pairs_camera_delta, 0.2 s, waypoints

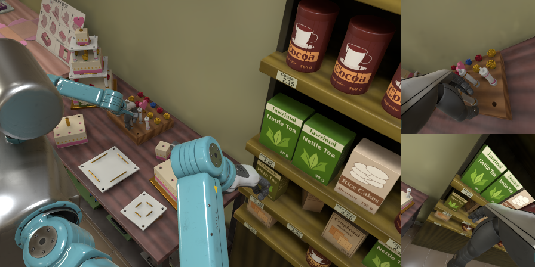R 75 146 740, -3 73 68, 90 -28 34, 96, tips 15 -12 123, 21 106 124, 4 106 125. L -287 -40 1407, -4 73 69, -16 67 -72, 27, tips 15 -26 124, 24 -68 125, 7 -68 125. Base. Camera 1007, 3 -73 -68

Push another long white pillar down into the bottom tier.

R: position x=+0 y=+0 z=+0 | L: position x=+0 y=+1 z=+1 rotation rx=+0.0 ry=+0.0 rz=-0.1 grip=-2 thumb thumb_x=+0 thumb_y=-2 thumb_z=+0 index index_x=+0 index_y=+2 index_z=+0 middle middle_x=+0 middle_y=+2 middle_z=+0 | base forward=+0 left=+0 turn_left=+0.0
